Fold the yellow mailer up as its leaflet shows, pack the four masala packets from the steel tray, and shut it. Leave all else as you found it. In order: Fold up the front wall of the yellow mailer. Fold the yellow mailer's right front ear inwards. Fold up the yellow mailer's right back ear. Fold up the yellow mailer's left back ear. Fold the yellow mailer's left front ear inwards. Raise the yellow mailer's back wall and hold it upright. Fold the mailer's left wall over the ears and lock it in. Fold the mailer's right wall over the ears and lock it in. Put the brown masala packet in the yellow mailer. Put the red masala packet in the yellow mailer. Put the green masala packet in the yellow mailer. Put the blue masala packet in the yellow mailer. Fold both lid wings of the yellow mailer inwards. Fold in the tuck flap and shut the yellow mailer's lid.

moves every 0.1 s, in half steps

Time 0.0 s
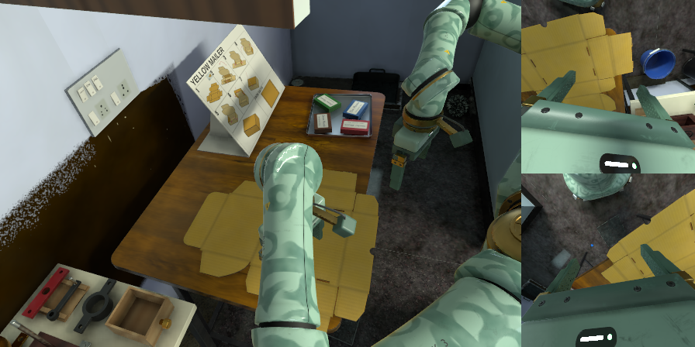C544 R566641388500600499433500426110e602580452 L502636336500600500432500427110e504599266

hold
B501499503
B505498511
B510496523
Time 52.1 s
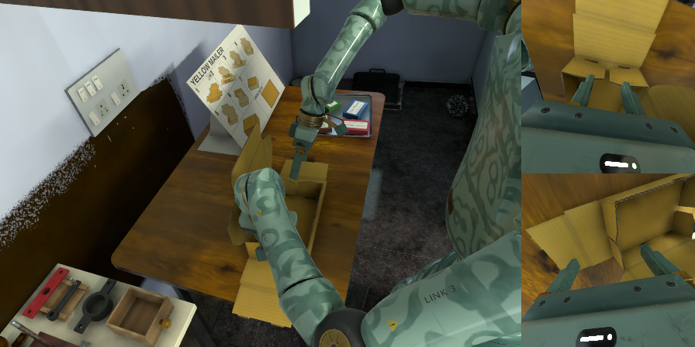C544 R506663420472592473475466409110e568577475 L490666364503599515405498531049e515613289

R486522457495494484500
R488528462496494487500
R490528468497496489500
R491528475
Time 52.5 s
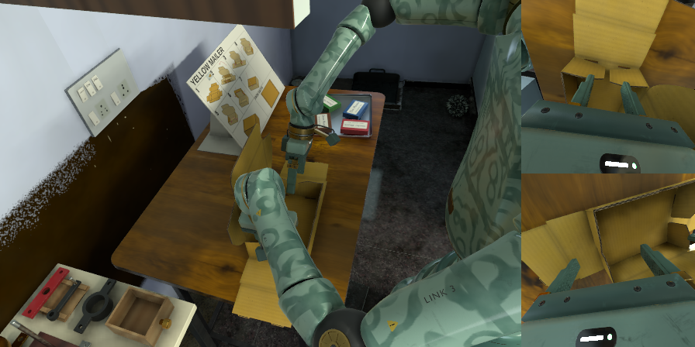C544 R503667410484594469475466409110e561581468 L490666364503599515405499531049e515613289

R493528483501500498500
R498514499510500498500
R504502518518500496500
R509504539523500494500e487470491
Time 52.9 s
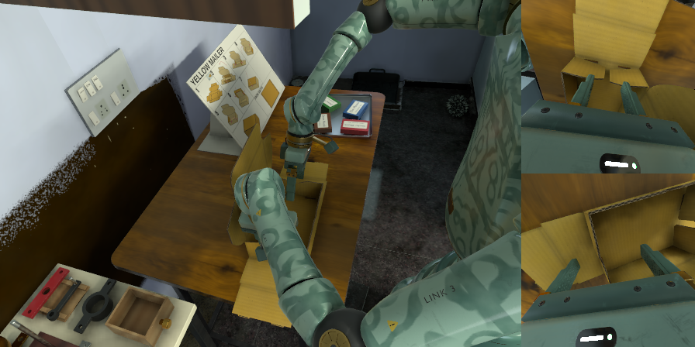C544 R503670409486596475474472407110e558581465 L490666364503599515405499531049e515613289

R513518554527500491500e489478490
R511536548527500491500
R507548531524500492500
R503546511518500496500
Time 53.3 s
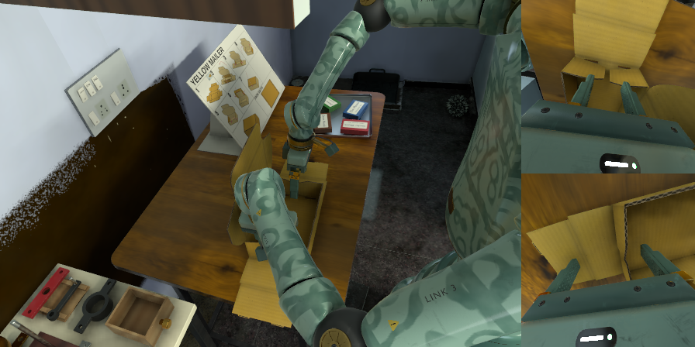C544 R506677419491599493473491404110e556580461 L490666364503599515405499531049e516613289

R497532501513500498500
R497520494
R495510488
R494508486
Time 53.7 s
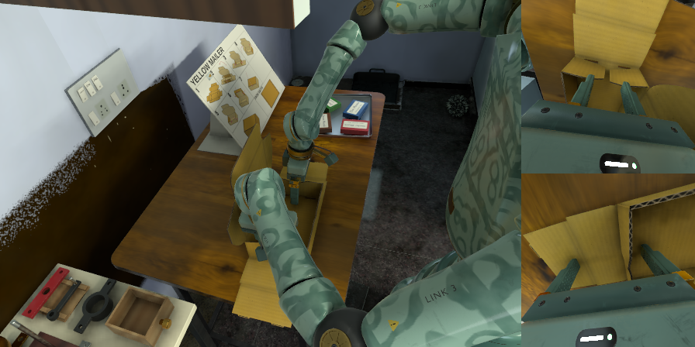C544 R505681419493600500473498404110e553582457 L490666364503599515405498531049e515613289

R495508484
L503528495
R497508489
hold
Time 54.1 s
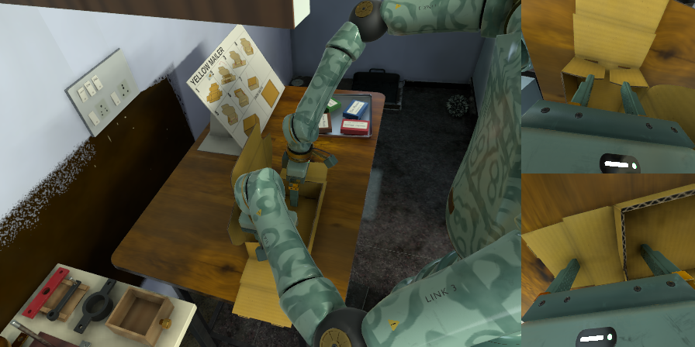C544 R505681417493600501473499404110e552582455 L490666364503599515405498531049e516613289

hold
R497482492
R497456492
R497428496
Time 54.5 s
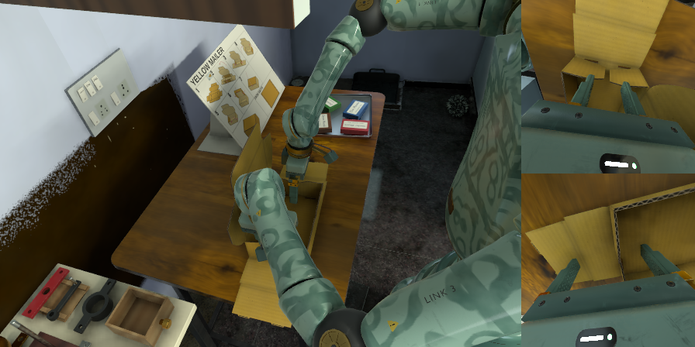C544 R505675416492600499473497404110e553580457 L490666364503599515405499531049e516613289

R498414504
R504426527496500500500
R513454554e537462551
R520490574496500500500e544486554
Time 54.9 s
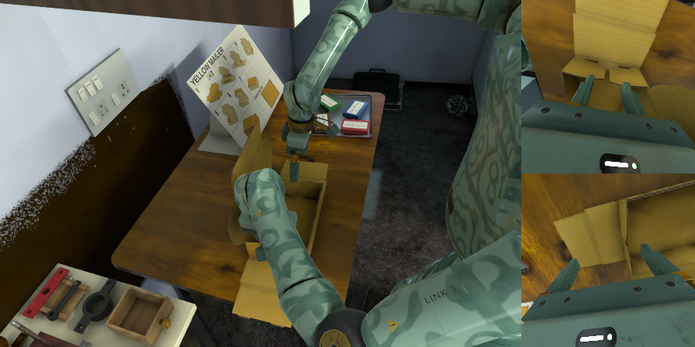C544 R507662424491600497473495404110e557570465 L490666364503599515405499531049e515613289

R522520575
R518554557499496497500
R512578529505492496500
R506576510506490497500
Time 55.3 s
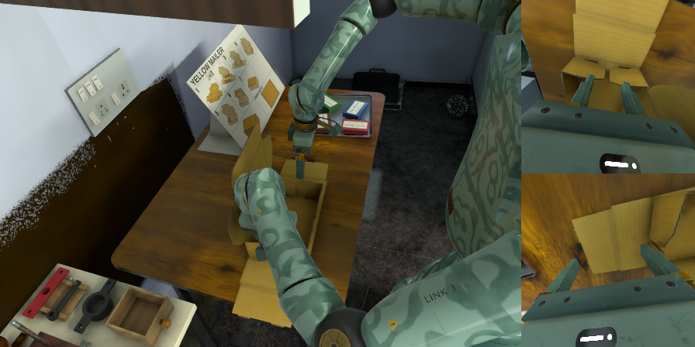C544 R511674434493600497477496403110e563576470 L490666364503599515405499531049e515613289

R502560501505492498500
R501538498
R499524497501498498500
R497518501
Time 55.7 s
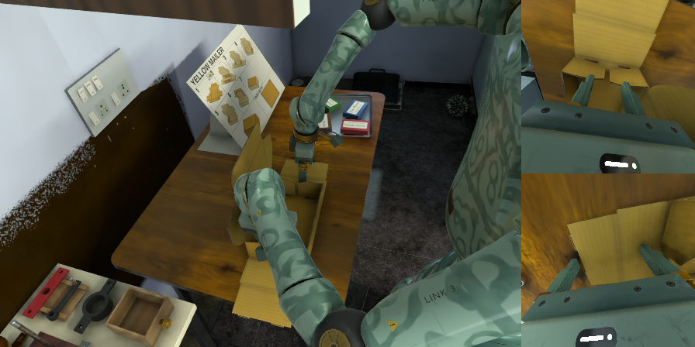C544 R511681434494600499480497402110e561582468 L490666364503599515405499531049e515613289

R497516501
R498512499
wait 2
R495508493497500501500
R491502486495500502500
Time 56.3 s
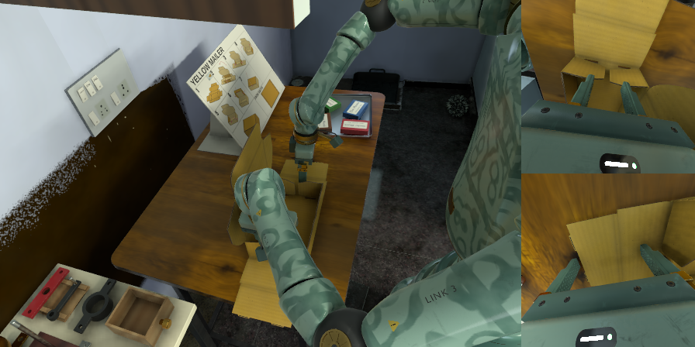C544 R511682434495600498480497402110e561582467 L490666364503599515405498531049e515613289

R489502478
R489502474
R490500479
R491498482
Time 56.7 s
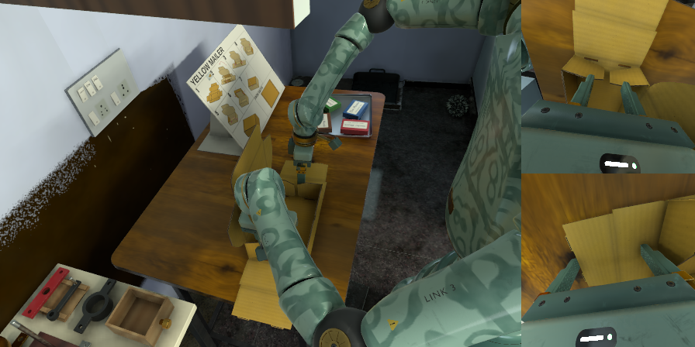C544 R510681431494600498480497402110e560583466 L489666364503599515405499530049e515613289

R495494488495498502500
R496486491492498503500
R497476489489500508500
R495468488486502513500
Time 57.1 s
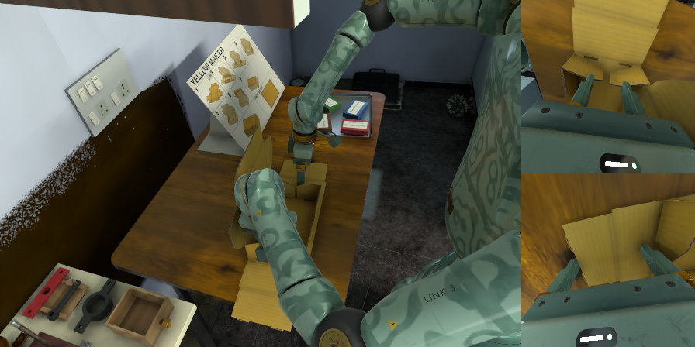C544 R509679431492600495480493402110e561581468 L490667364503599515405499531049e515613289

R492460485484506519500e528476533
R489454483481510524500
R489450474478512525500
R489452474480512521500
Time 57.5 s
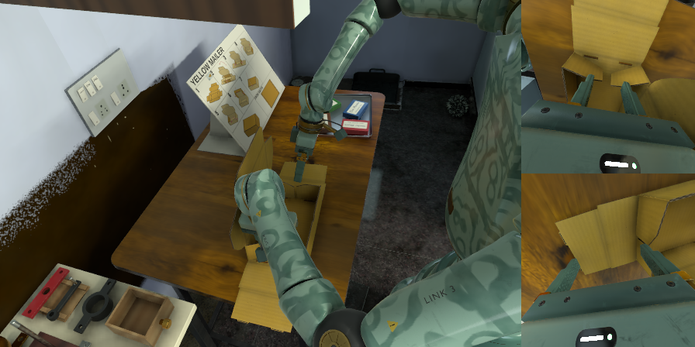C544 R508670427476596483476478405110e568577475 L490667364503599515405499531050e516613289

R487458468481506515500
R486468461484502505500
R485480456489498494500
R485492451493496487500
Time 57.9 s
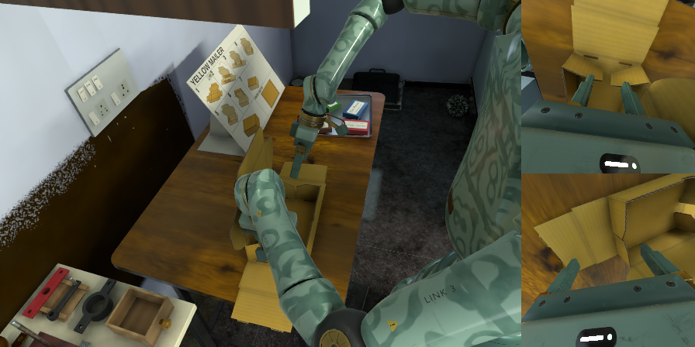C544 R506663421470592474475467409110e569576476 L490667364503599515405499531050e516613289

R486508454495494484500
R486522457495494484500
R488528462496494487500
R489528465497496492500
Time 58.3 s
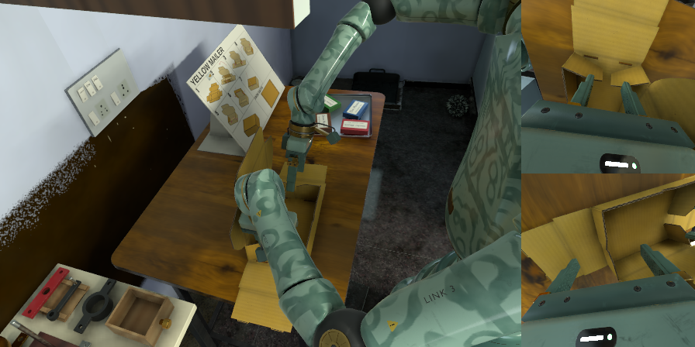C544 R503666411483594469475466409110e561580468 L490667364503599515405499531050e516613289

R491528475
R493528483501500498500
R497514501509500496500e483494480
R504502518519500494500
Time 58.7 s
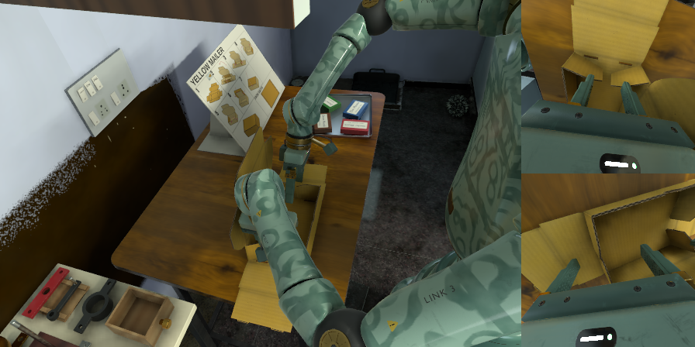C544 R502671407485594470475467409110e558582464 L490667364503599515405499531050e516613289

R508504540525500495500
R515518553526500493500
R512536547526500493500
R507548531524500492500
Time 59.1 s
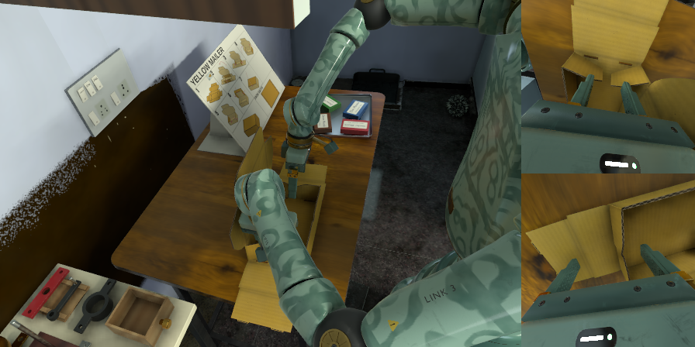C544 R504674416489599489474486404110e556579462 L490667364503599515405499531050e516613289

R503544511519500494500
R499530502513500498500
R497520492
R496510487503500499500
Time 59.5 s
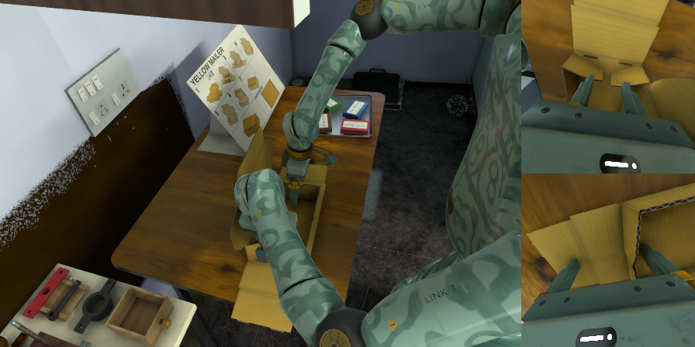C544 R505681418492600498474496404110e553582456 L490667364503599515405499531050e516613289

R495510484
R496508482496500500500
hold
R497508492
